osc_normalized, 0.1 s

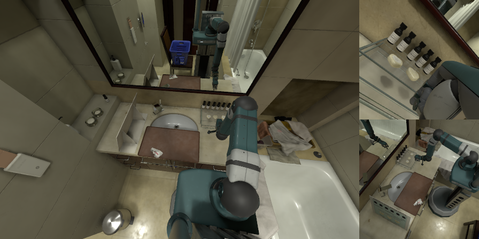R 624 -65 853, 36 -5 -93, 92 -13 36, 0, tips 21 44 81, 18 47 124, 6 44 74. Base. Head 8 55. Camera 12 183 1756, 57 8 -82, 14 -99 0

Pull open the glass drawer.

[0.034, 0.006, -0.020, 0.010, 0.045, 0.002, 1.00, 0.000, 0.000, 0.000, 0.000, 0.000, 0.000, 0.000, 0.000, 0.000, 0.000, 0.000, 0.000, 0.000, 0.000]
